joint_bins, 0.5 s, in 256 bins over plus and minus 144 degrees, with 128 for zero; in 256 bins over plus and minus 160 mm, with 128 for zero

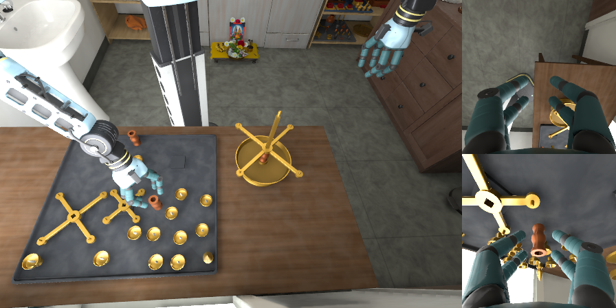R joints 67 72 -120 101 36 -22 -37, 419 -355 69, 41 11 -91, -26 97 0, 39, tips 18 -28 131, 19 28 131, -19 28 131, -19 -28 131. L joints 100 64 -109 89 -85 79 -5, 502 379 299, 0 0 -100, 88 -47 0, 32, tips 19 24 131, 19 -24 131, -19 -24 131, -19 24 131. Torso joints 852. Base. Camera 730 -297 686, -42 32 -85, 54 84 5

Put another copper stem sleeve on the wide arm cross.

127 128 128 127 127 128 129 90 128 128 128 128 128 128 128 125 128 128 132 129 128 128 128 128 128 128 128 73 128 128 128 128 128 128 128 128 128 128 128 128 128 128 128 128
